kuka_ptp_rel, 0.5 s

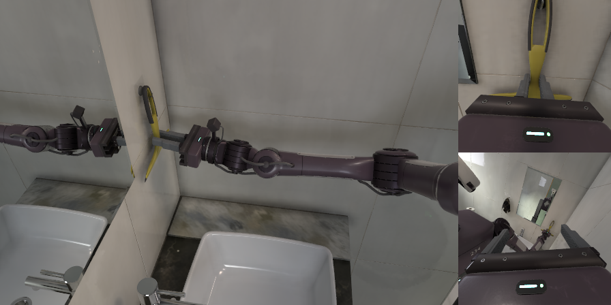R joints 81 30 -23 110 -60 41 -106, 316 33 772, -35 93 -9, 84 35 42, 110. L joints 54 12 93 76 -10 2 125, 350 872 376, 7 99 9, 100 -7 0, 20. Torso joints 883. Camera -381 542 988, 74 15 -65, 18 -98 -2

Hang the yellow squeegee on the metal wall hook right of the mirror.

R: PTP_REL {A1 0.08, A2 -0.10, A3 -0.12, A4 -0.07, A5 0.01, A6 -0.08, A7 -0.03}
L: PTP_REL {A1 -1.54, A2 0.79, A3 1.26, A4 -2.82, A5 -1.22, A6 2.09, A7 0.77}
L: GRIP(0.4)
